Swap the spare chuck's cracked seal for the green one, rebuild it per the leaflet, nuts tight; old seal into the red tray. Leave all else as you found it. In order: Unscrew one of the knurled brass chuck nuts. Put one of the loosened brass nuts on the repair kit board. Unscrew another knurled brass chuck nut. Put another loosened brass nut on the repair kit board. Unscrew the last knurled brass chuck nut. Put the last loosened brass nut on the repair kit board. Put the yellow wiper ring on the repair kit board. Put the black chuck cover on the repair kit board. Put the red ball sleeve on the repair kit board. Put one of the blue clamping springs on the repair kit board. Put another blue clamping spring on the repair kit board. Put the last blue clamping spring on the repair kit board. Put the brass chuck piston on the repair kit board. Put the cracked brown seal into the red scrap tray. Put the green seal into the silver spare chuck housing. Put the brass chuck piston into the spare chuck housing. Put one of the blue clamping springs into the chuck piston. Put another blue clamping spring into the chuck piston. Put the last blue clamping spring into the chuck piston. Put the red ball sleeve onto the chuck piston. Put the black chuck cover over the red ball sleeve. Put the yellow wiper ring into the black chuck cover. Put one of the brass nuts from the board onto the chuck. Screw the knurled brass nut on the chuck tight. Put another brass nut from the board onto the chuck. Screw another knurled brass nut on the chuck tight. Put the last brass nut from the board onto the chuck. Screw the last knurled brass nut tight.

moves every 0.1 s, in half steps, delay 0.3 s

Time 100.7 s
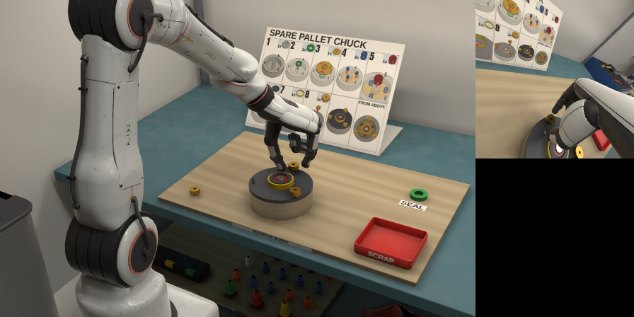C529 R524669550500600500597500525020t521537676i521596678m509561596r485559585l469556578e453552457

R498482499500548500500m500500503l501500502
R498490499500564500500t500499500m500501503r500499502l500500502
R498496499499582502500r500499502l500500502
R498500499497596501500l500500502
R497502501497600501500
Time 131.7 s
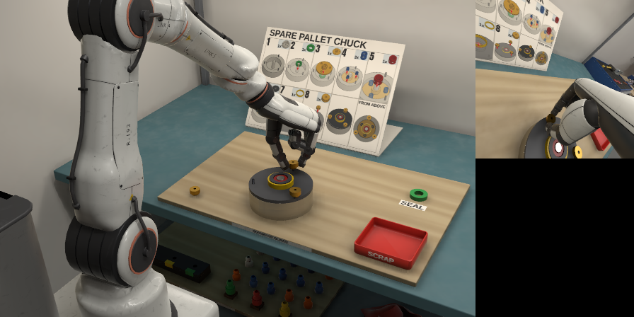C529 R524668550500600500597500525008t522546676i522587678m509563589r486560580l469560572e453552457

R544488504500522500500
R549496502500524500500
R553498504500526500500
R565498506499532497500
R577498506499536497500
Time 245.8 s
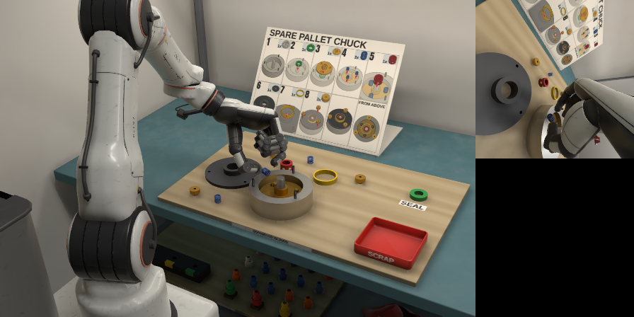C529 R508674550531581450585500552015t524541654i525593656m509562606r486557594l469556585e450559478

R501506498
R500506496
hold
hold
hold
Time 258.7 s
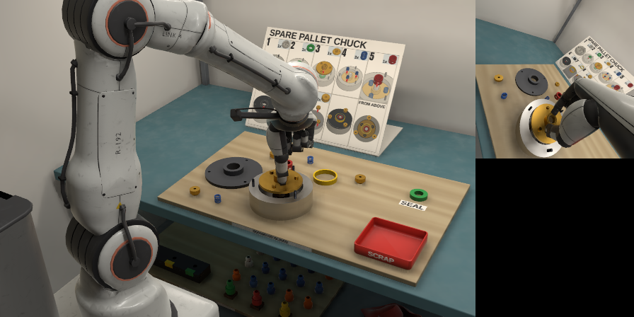C529 R516667538500600501500499600012t521543676i522589678m510564589r486561579l469560572e454550447

R523474495
R542480491
R553486491
R556492490
R561494488498500499500
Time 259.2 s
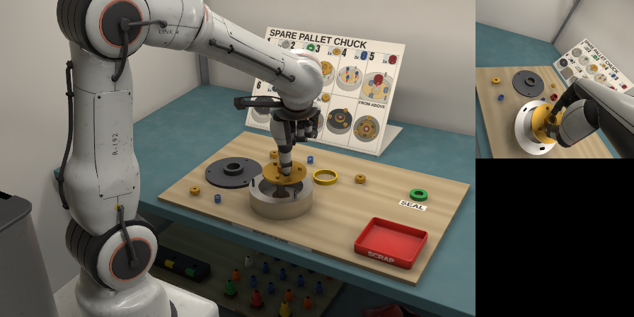C529 R520661537500600501500499600012t521543676i522589678m510564589r486561579l469560572e453550445

R567496487
R581500485
R595508482
R587532484
R571556487
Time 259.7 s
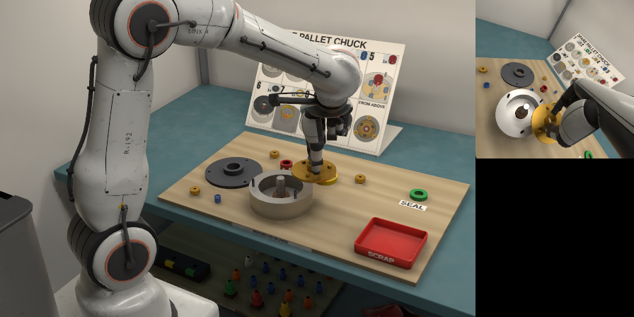C529 R537660535500600500500500600012t521543676i522589678m510564589r486561579l469560572e462552450

R539572492
R515572494501500498500
R501554498
R497532501
R496516500
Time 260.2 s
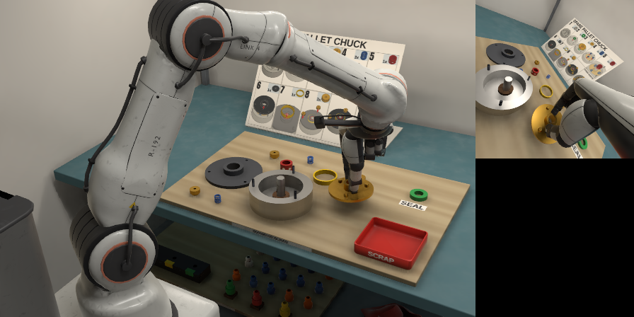C529 R555674532499600500500500600012t521543676i522589678m510564589r486561579l469560572e480559456

R496512500t502512497i501488496
R498504499t500504499i500496499
Rt500499500i500501500
Rt500499500i500501500
Rt500499500i500502500
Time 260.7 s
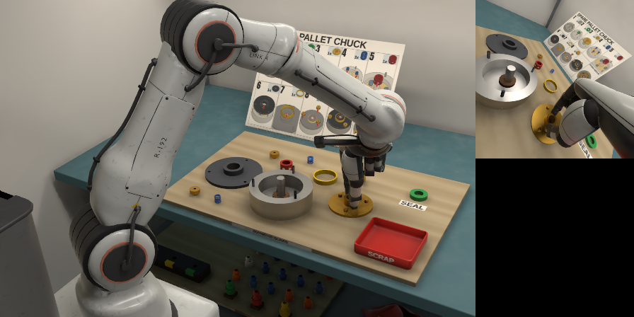C529 R555682532500600500500500600012t521543676i522588677m510564589r486561579l469560572e484562458

Rt500498500i500502500
Rt500494500i500506500m500499502r500499502l500499502
Rt500494500i500506500m500500503r500500505
Rt500496500m500497511r500497508l501497507
Rm499498512r500499504l501499504
Rm499499510r500496506l501498507
Ri499501500m499501506r500498507l501499506
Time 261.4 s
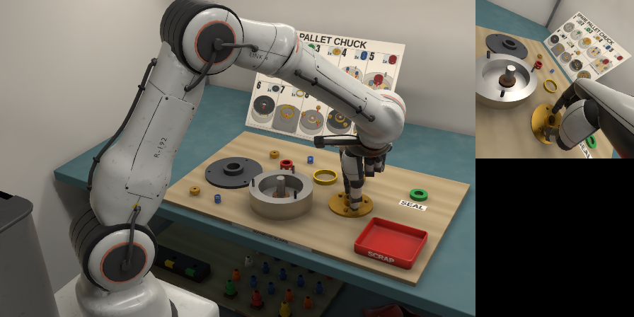C529 R555682532500600500500500600023t521535676i522596678m510564591r486561583l469558574e484562458

hold
hold
Ri500499500m500500501l500500501
Rm500500501
hold
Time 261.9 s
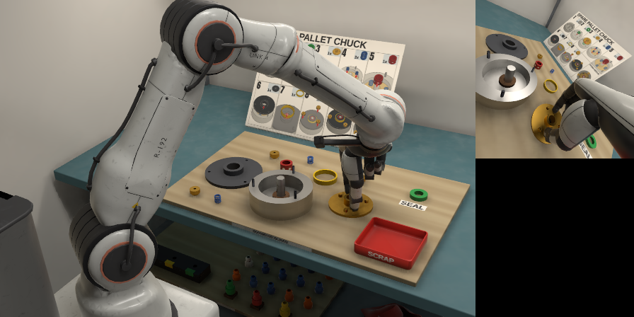C529 R555682532500600500500500600024t521535676i521599678m509562604r486557593l470556584e484562458

hold
R498488499
R496474498t501502500i500498500
R496452498t501507500i500492500
R491434500t501503500i500495500
R470424504t500503500i500496499m500500499r500500499l501500499
R443430508499502502500t499499501i499498500m500500501r500500501l501500500
R420452513500504504500t500503500i500496500
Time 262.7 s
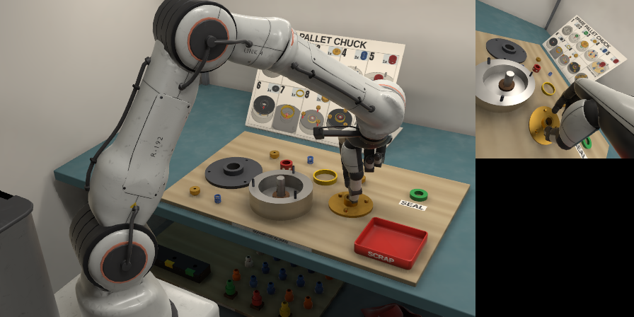C529 R555675532500600500500500600018t522539676i522594678m509561605r486557594l470556584e482560457

R404474516t500504500r500500501
R408494513500502504500t500505500i500495500
R418498512500502504500t500504500i500497500
R431500510500502504500t500503499i500497499m500501499r500500499
R440500510500502504500t500509498i501491498m500500496r500501496l500500497
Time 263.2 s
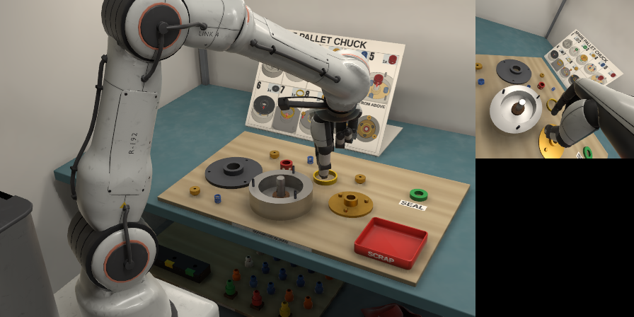C529 R536662535499600500502500600012t522542676i522590678m509561606r486557594l470556584e466553451

R444504510t500501500i500499500m500501500r499500500l500499500
R447508509501500503500t500504499i500495499m500500499r500500499l500500499
R459512505501500503500t500496501i499505501m500500502r500500502l500500502
R478512502
R491508500
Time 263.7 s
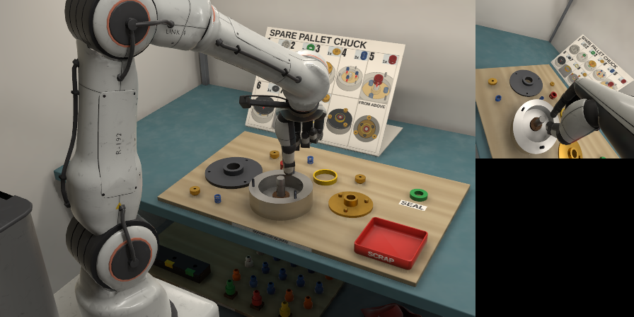C529 R518663538496600500504500600003t522549676i523583677m509562604r486557592l470555583e455550447

hold
hold
hold
R500510500
R500522500
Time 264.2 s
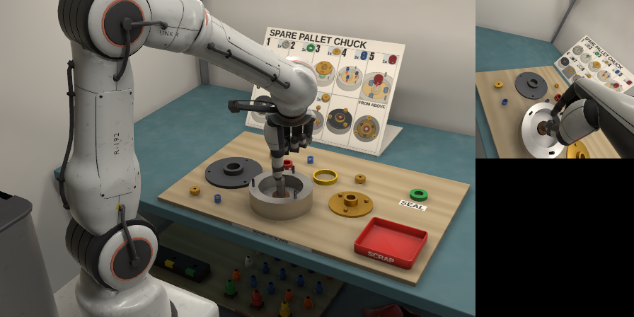C529 R514665538495600500504500600007t522546676i522586678m509562605r486557594l470555585e453550446

R499532497
R499536497
R501536498
R498534499
R498526499500502500500
